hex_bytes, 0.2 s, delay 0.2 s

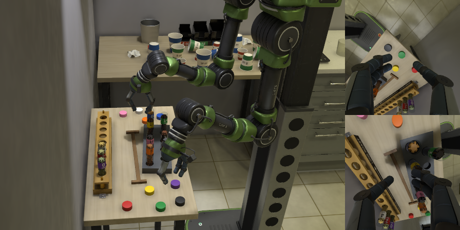R -93 937 1484, 1 100 0, 99 -1 -12, 37, tips 0 -28 145, 12 27 147, -12 27 147. L 40 914 1036, 1 100 1, -69 1 -72, 44, tips 0 31 145, 12 -30 147, -12 -30 147. Base. Camera 1984, 2 54 84, 100 -4 0

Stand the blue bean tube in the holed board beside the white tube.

880845826800800800B36800800800800800800800800800800800800800800800A62800800800800800800800800800800800800
